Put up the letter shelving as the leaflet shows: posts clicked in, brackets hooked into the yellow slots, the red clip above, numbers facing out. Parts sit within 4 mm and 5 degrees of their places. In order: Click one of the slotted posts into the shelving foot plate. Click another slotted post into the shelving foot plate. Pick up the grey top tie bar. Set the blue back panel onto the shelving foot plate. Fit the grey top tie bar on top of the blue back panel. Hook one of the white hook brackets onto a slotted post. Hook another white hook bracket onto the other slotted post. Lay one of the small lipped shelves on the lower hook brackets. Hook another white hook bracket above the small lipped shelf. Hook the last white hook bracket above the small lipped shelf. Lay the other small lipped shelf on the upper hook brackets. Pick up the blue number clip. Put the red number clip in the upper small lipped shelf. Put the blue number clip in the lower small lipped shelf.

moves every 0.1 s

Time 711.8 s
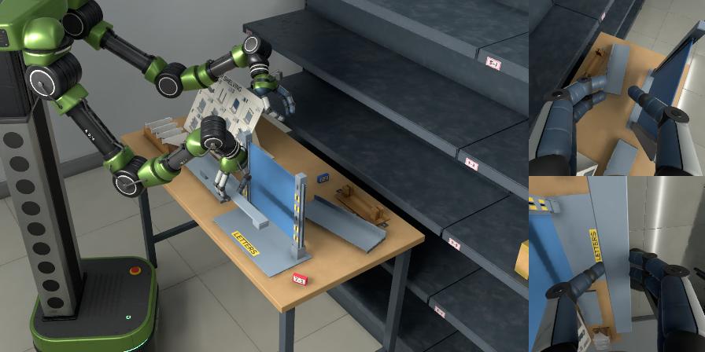C535 R476784642494600496418493443027t500477645i512522646m488522646e399780656 L517757713559575469445509417029t500524645i512478646m488478646e418752764

R536460547499500500500 L528471553500484500500
R536460547 L526473551501485499500
R536460547 L524474547500485499500
R535460547500501499500 L520477542500487499500
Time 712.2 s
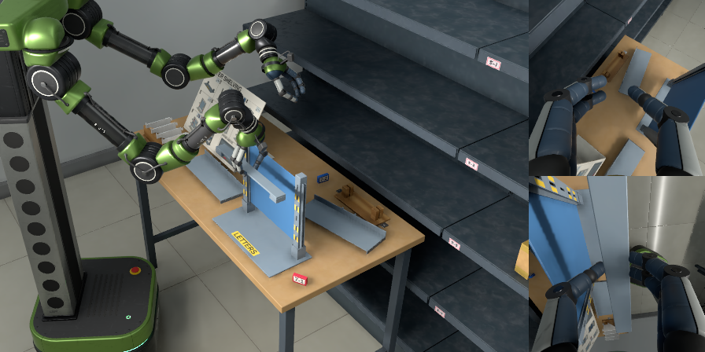C535 R488772657493600496418492443027t500477645i512522646m488522646e412770661 L526748729564575480460509409029t500524645i512478646m488478646e422746769

R534462547500501499500 L517480536500489499500
R532466544 L513484529500491500500
R529473541 L510487523500493499500
R524488533 L506492515
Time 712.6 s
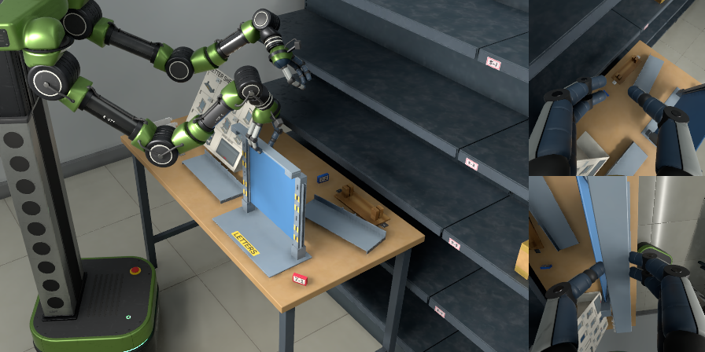C535 R500762671494600496417492444027t500477645i512522646m488522646e422760668 L532743740566574487470509405029t500524645i512478646m488478646e425742773

R518503524 L502495508
R510513514 L500497503500499500500
R505514508
R501510503
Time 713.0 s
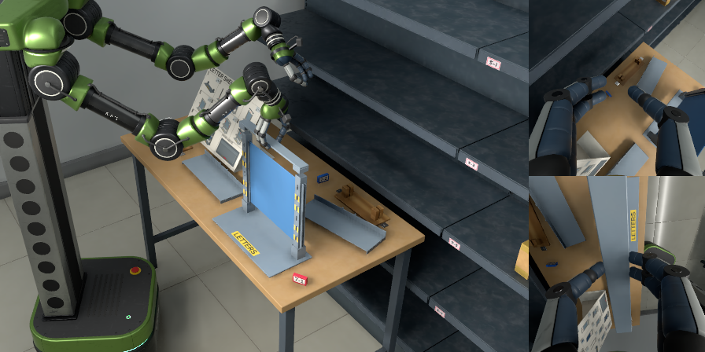C535 R505764677494600496417492444027t500477645i512522646m488522646e424758671 L533742742566574488472509404029t500524645i512478646m488478646e426741774

R500505502
hold
hold
hold
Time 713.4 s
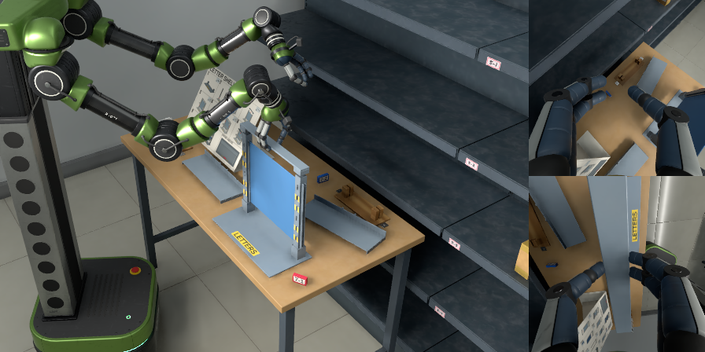C535 R505765677494600496417493444027t500477645i512522646m488522646e423758671 L533742742566574488472509404029t500524645i512478646m488478646e426741774

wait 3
R498498500499500500500 L498499500
hold
hold
L498499500
hold
hold
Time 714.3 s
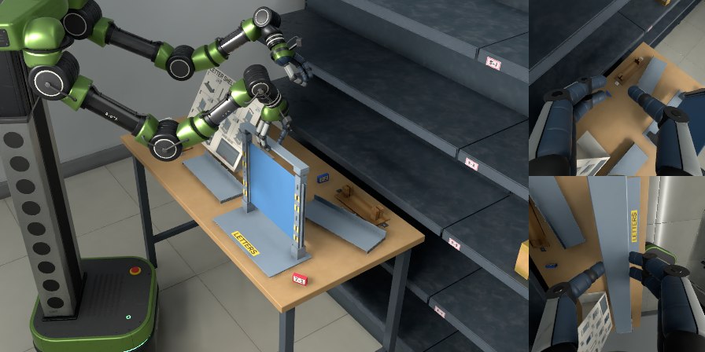C535 R505765677494600495417492444027t500477645i512522646m488522646e423758671 L533742742566574488472509404029t500524645i512478646m488478646e426741773

R499501500
R499503499501500500500
R499505499
R499505499
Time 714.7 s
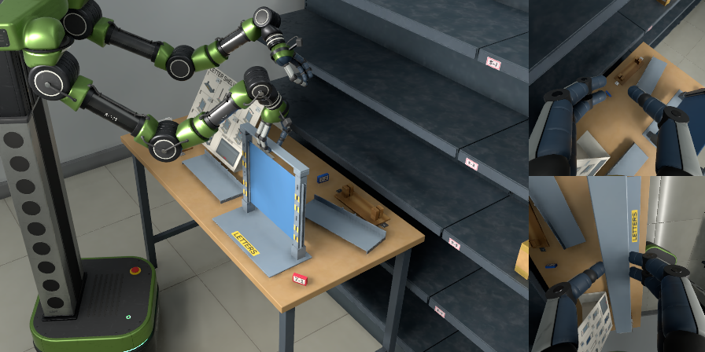C535 R505767677494600496417492444027t500477645i512522646m488522646e423759671 L533742742566574488472509404029t500524645i512478646m488478646e425741773

R499505500
R499505500
R499505500
R498505501
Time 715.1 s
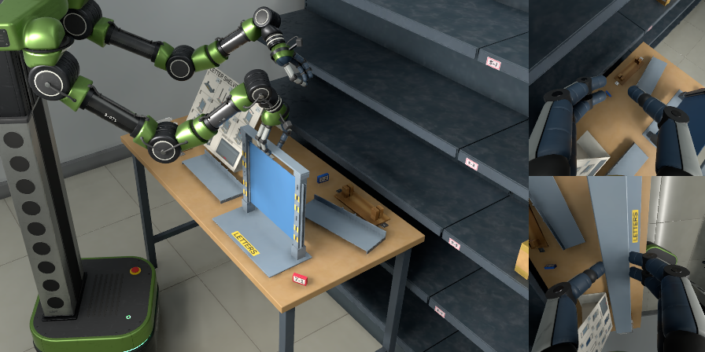C535 R505769677494600496417492444027t500477645i512522646m488522646e422760671 L533742742566574488472509404029t500524645i512478646m488478646e425741773

R498506501
R498506501
R499506500
R499506500
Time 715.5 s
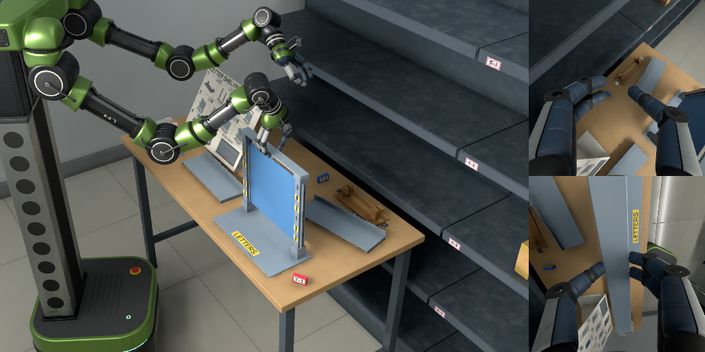C535 R505771677494600496417492444027t500477645i512522646m488522646e421761671 L533742742566574488472509404029t500524645i512478646m488478646e425741773

R499505500
R498504500
hold
R499503500
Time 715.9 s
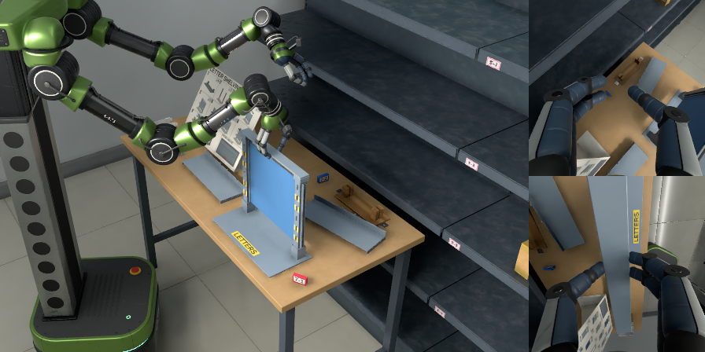C535 R505772677494600496417493444027t500477645i512522646m488522646e421762671 L533742742566574488472509404029t500524645i512478646m488478646e425741773

hold
hold
R500498502500500500500t500520492m500477490
Rt500507500i500489497m500483493 L498499501
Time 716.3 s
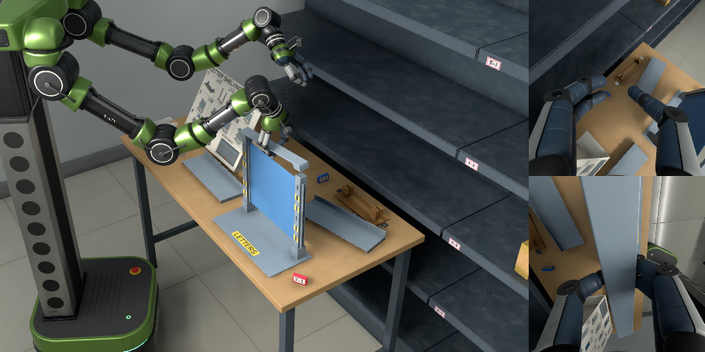C535 R505773676493600496417492444000t500498638i512505639m488505639e421762671 L533742741566574488472509404029t500524645i512478646m488478646e426741773

R498499502t500501501i500497500m500495498
R498499501t500499500i500503501m500504502
R498497501t500498499i500504500m500505501
R499491501t500497499i500505500m500506501
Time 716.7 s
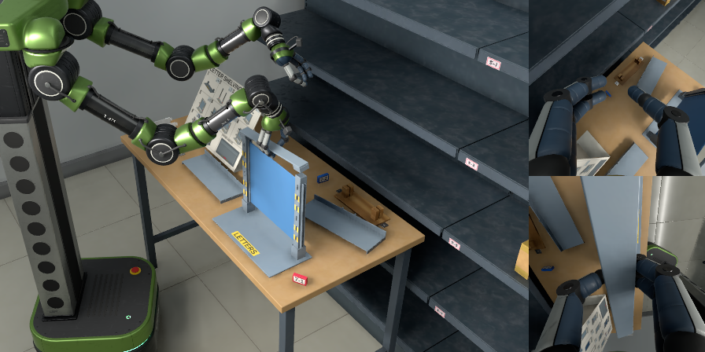C535 R505773677493600496417492444000t500495639i512507641m488508641e421762671 L533742741566574488472509404029t500524645i512478646m488478646e425741773

R499484501t500496500i500505500m500505500
R500476502t500487502i500511502m500512502
R500472502t500474504i500521504m500523504
R500470502t500471504i500519504m500526504
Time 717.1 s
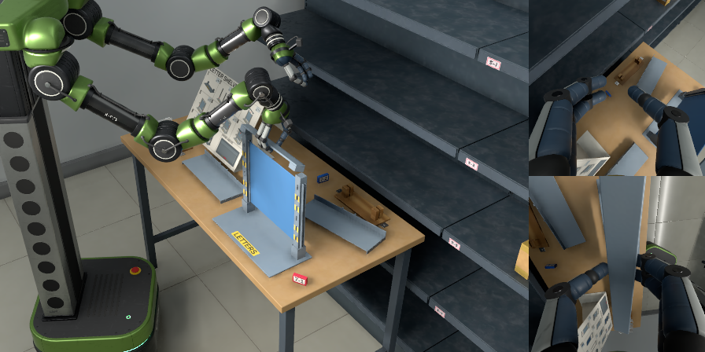C535 R506766677493600496417492444031t500476643i512523644m488525644e423759671 L533742742566574488472509404029t500524645i512478646m488478646e425741773

R500475501t500476503i500515503m500520503
Rt500493502i500507502m500504502
Rt500502501i500503501m500497501
Rm500495500
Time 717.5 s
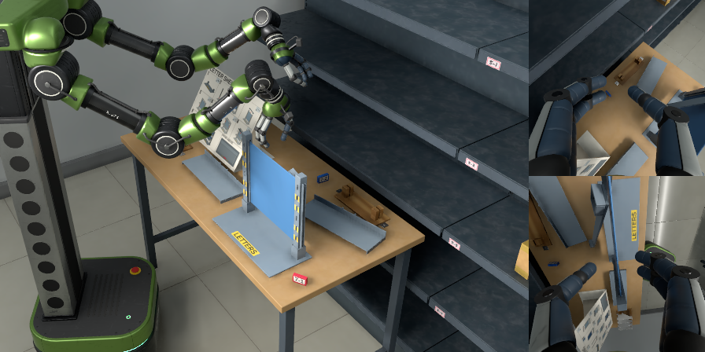C535 R506762677493600496417492444052t500464645i512533646m488535647e425756671 L533742742566574488472509404029t500524645i512478646m488478646e425741773

Rt500503500m500497500
Rt500502500
hold
R497499499
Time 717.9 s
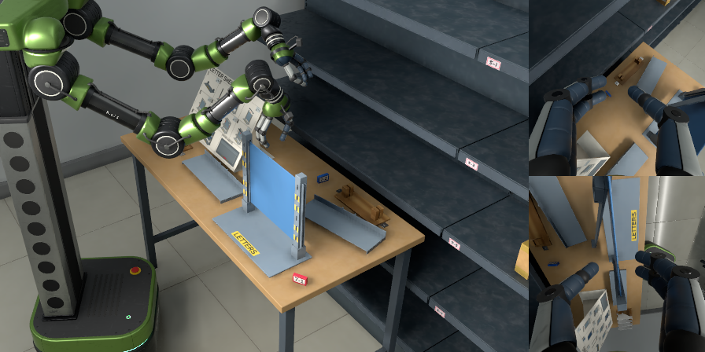C535 R506762677493600496417492444049t500466645i512533646m488533647e425756671 L533742741566574488472509404029t500524645i512478646m488478646e425741773

R494501494498500498500
R488504486496500496500
R481508476493500494500
R474510467491499492500
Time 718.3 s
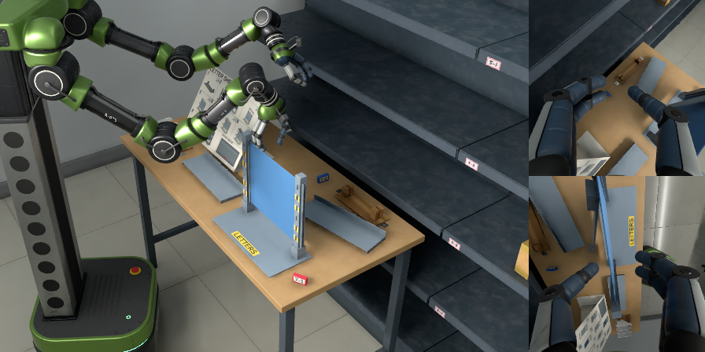C535 R502763672498600491417493445049t500466645i512533646m488533647e422759670 L533742742566574488472509404029t500524645i512478646m488478646e425741773

R467513458489499491500
R462516452487499489500
R459518448486499488500
R457518447485499488500
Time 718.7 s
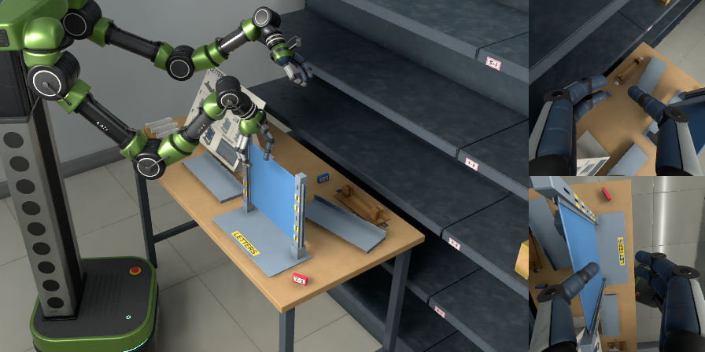C535 R491769656510597477417496444049t500466645i512533646m488533647e411772667 L533742741566574488472509404029t500524645i512478646m488478646e425741773

R456517446484499488500
R456517446484500488500
R455518446484500488500
R455518447484500488500
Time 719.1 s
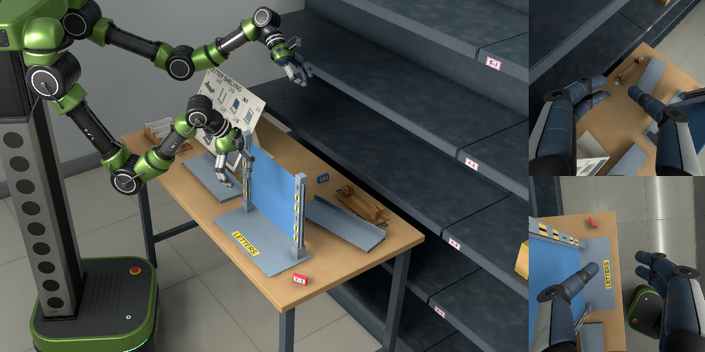C535 R478774639523589461417498444049t500466645i512533646m488533647e393785663 L533742741566574488472509404029t500524645i512478646m488478646e425741773

R454517447484499488500
R455516448484500488500
R456515450485500488500
R459514454486500489500
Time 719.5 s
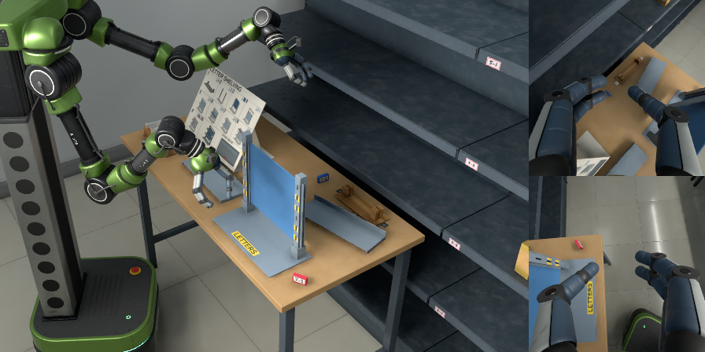C535 R464779621535578447417499444049t500466645i512533646m488533647e373794663 L533742741566574488472509404029t500524645i512478646m488478646e426741773

R463512459487500490500
R468511465488500492500
R474508472490501494500
R479506479492501495500
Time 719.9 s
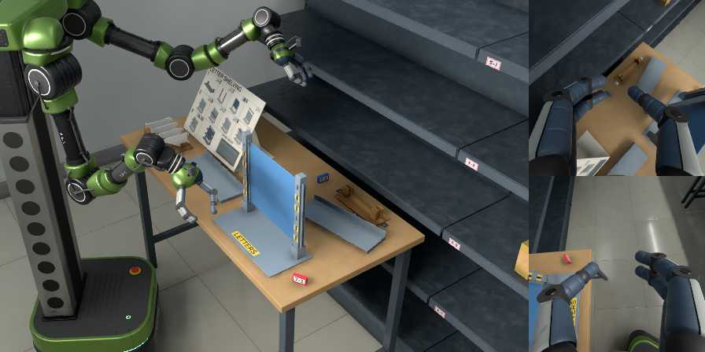C535 R454783610541567439417500444049t500466645i512533646m488533647e357797667 L533742741566574488472509404029t500524645i512478646m488478646e426741773

R487504487
hold
R497500498
hold
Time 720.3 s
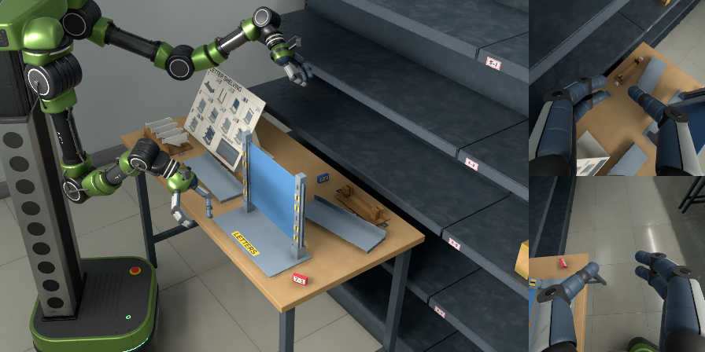C535 R452784607542565436417500444049t500466645i512533646m488533647e353797669 L533742741566574488472509404029t500524645i512478646m488478646e426741773

hold
B503500500
B511498500
B523496500
B534494500
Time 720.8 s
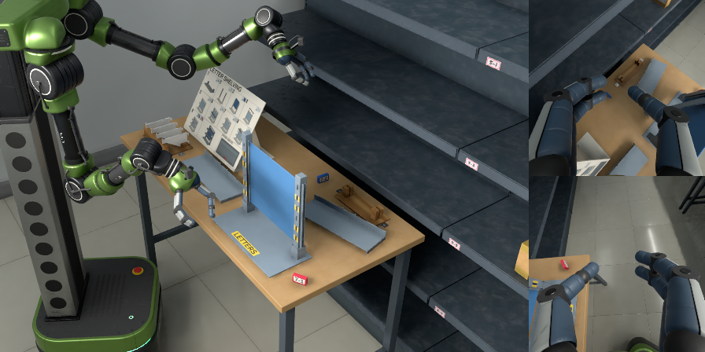C535 R455783607543564436417500444049t500466645i512533646m488533647e357797669 L536741741566574488472510404029t500524645i512478646m488478646e430740773

B542493500
B547492500
B549491500
B547491500
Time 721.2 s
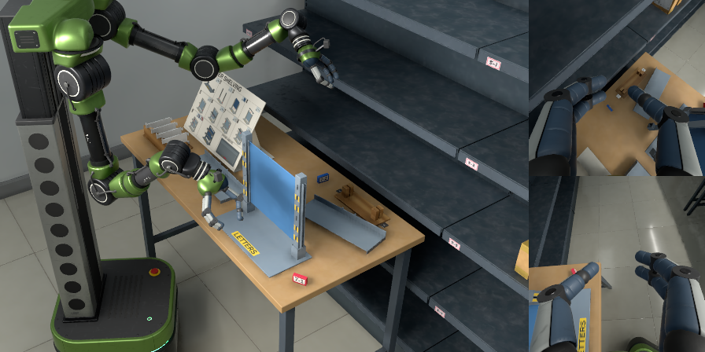C535 R476784605542565436417499444049t500466645i512533646m488533647e377797666 L558743739566574488472509404029t500524645i512478646m488478646e450740771

B541493500
B532495499
B521496499
B510498500
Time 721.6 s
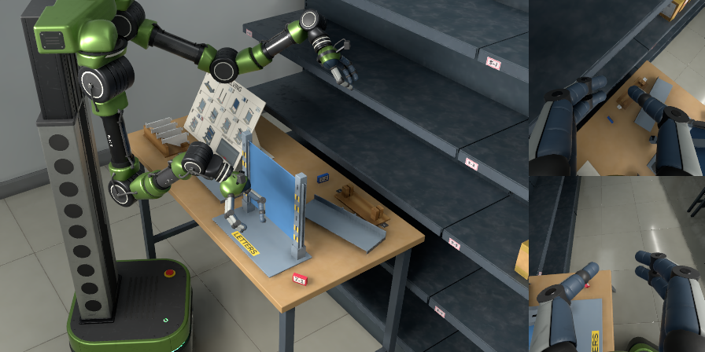C535 R490784603542565436417499445049t500466645i512533646m488533647e391798665 L572743737566574488472509404029t500524645i512478646m488478646e464741769

hold
hold
hold
hold
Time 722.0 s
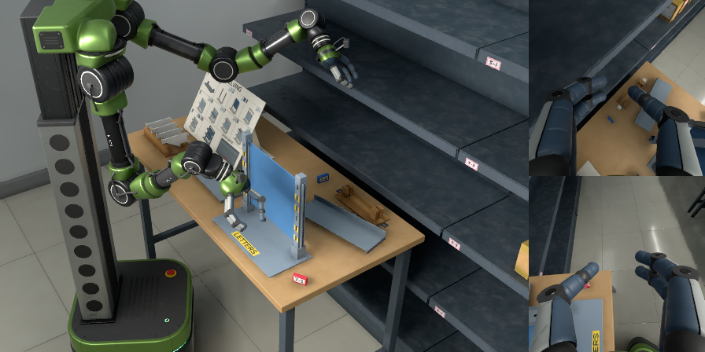C535 R490783603542564436417500445049t500466645i512533646m488533647e391797665 L571741737566574488472510404029t500524645i512478646m488478646e464741769

hold
hold
hold
hold
